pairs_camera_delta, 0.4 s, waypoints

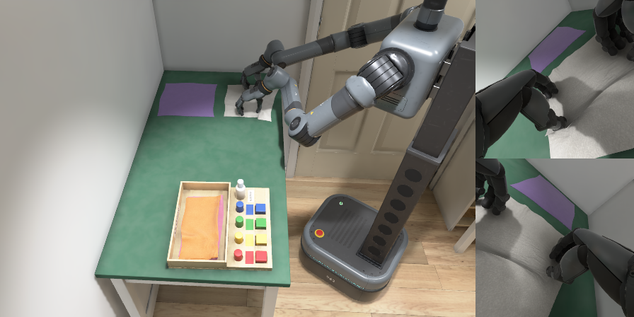R 63 -338 1763, 0 70 72, -99 -8 9, 17, tips 17 31 123, 25 63 123, 6 65 124, -14 61 121. L 54 -217 1646, -2 70 72, 99 10 -8, 54, tips 16 -12 123, 27 -83 125, 6 -82 124, -15 -77 121. Base. Camera 1051, 0 -69 -72

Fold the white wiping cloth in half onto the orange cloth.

R: position x=+0 y=+4 z=+6 rotation rx=-0.1 ry=+0.2 rz=-0.1 grip=-4 thumb thumb_x=+0 thumb_y=+3 thumb_z=+0 index index_x=+0 index_y=-1 index_z=+1 middle middle_x=+0 middle_y=-2 middle_z=+0 ring ring_x=+0 ring_y=-1 ring_z=+0 | L: position x=+3 y=+4 z=+5 rotation rx=-0.3 ry=+0.2 rz=+0.0 grip=-54 thumb thumb_x=+3 thumb_y=-37 thumb_z=-9 index index_x=-1 index_y=+20 index_z=-3 middle middle_x=+0 middle_y=+13 middle_z=-2 ring ring_x=+0 ring_y=+4 ring_z=+0 | base forward=+0 left=+0 turn_left=+0.0
